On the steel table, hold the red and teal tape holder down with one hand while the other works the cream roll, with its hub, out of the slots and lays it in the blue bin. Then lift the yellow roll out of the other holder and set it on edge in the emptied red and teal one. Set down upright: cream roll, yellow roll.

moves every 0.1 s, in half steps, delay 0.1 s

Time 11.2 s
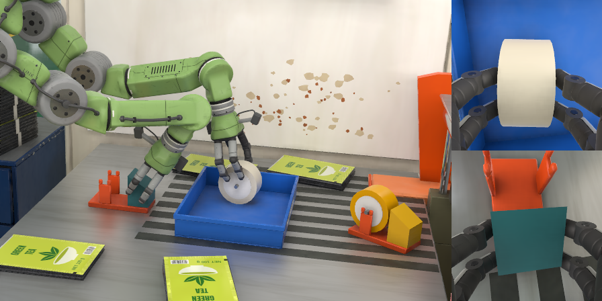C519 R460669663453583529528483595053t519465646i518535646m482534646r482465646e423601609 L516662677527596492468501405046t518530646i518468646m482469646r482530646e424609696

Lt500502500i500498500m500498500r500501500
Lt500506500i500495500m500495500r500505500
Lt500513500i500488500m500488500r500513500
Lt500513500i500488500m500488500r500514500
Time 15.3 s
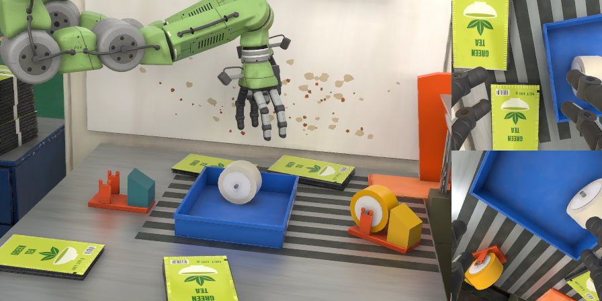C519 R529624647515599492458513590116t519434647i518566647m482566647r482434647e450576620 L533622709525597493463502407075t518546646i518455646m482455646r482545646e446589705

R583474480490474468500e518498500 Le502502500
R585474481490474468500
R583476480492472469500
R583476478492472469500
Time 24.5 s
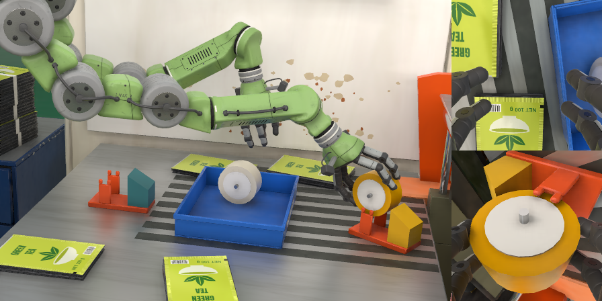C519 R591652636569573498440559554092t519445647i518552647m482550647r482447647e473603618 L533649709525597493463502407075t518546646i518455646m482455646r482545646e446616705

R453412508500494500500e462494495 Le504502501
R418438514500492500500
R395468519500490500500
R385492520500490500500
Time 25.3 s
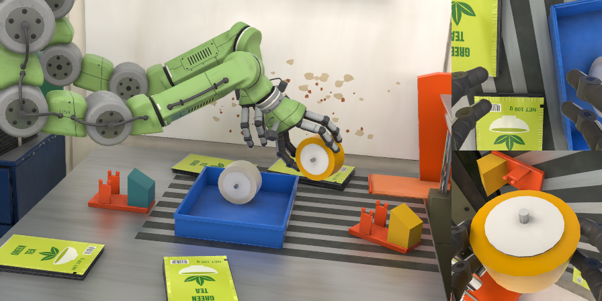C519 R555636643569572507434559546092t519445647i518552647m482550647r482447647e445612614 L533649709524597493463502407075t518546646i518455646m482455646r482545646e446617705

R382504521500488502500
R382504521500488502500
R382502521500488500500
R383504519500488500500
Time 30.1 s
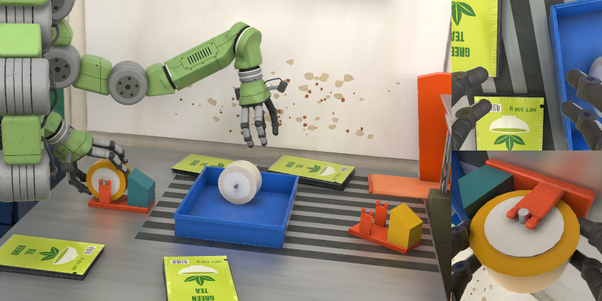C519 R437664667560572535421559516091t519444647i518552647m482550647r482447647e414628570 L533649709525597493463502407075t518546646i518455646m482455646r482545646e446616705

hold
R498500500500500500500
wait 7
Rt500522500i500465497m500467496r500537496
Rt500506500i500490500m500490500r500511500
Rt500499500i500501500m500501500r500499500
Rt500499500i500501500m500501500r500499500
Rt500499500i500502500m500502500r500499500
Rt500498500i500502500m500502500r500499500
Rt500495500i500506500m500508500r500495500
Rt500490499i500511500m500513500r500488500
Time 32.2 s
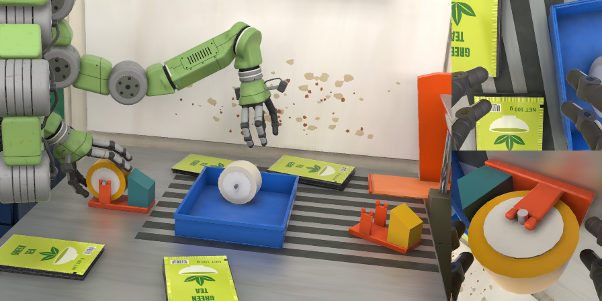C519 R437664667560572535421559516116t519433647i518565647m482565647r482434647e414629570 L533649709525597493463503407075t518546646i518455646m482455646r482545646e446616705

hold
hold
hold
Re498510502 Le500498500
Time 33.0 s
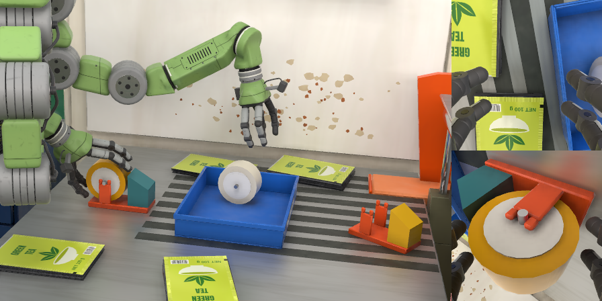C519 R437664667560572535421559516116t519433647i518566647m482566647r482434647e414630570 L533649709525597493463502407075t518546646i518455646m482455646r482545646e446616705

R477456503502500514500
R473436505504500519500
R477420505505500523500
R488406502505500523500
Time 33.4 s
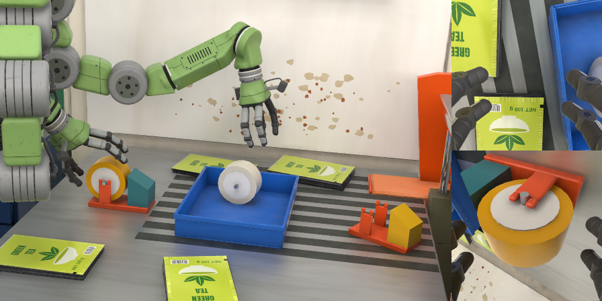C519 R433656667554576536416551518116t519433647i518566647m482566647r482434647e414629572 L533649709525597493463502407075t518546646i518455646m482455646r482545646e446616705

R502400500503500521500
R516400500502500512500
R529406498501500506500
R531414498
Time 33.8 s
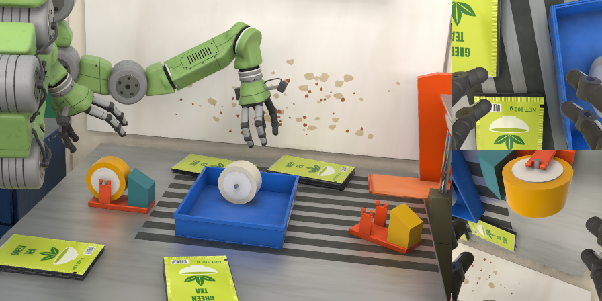C519 R433636668543582538410538519116t519433647i518566647m482566647r482434647e409624578 L533649709525597493463502407075t518546646i518455646m482455646r482545646e446616705

R529428498
R516460498
R504486499
hold
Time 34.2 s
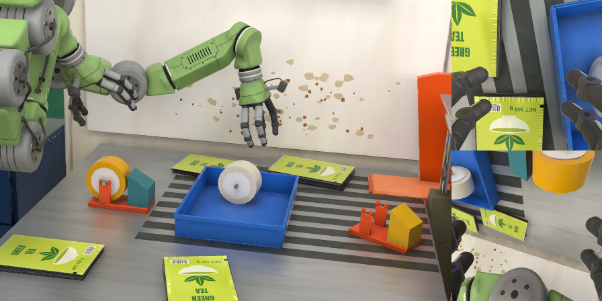C519 R439622667541583538409537519116t519433647i518566647m482566647r482434647e406618583 L533649709525597493463502407075t518546646i518455646m482455646r482545646e446616705

Re504534533
hold
hold
hold
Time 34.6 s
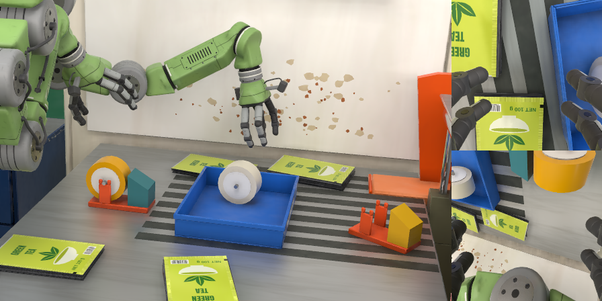C519 R439622667542582538409537519116t519433647i518566647m482566647r482434647e406618583 L533649709525597493463503407075t518546646i518455646m482455646r482545646e446616705

hold
hold
hold
hold
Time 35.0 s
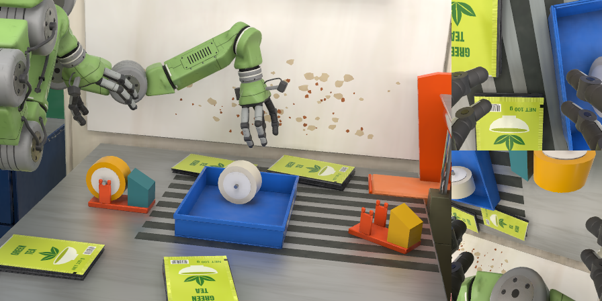C519 R439622667542582538409537519116t519433647i518566647m482566647r482434647e406618583 L533649709525597493463502407075t518546646i518455646m482455646r482545646e446616705

hold
hold
hold
hold
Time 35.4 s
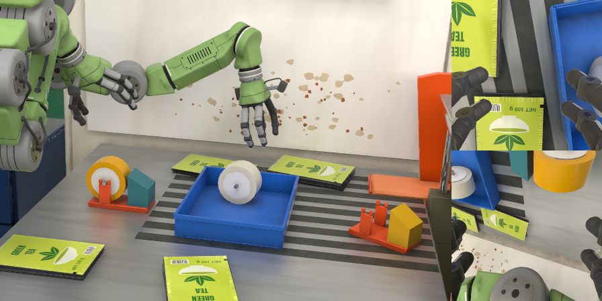C519 R439622667542582538409537519116t519433647i518566647m482566647r482434647e406618583 L533649709525597493463502407075t518546646i518455646m482455646r482545646e446616705

hold
hold
hold
hold
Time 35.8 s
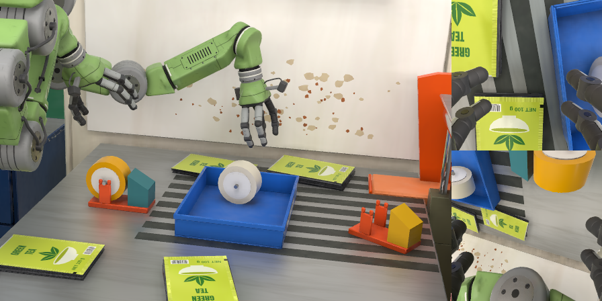C519 R439622667542582538409537519116t519433647i518566647m482566647r482434647e406618583 L533649709525597493463502407075t518546646i518455646m482455646r482545646e446616705

done
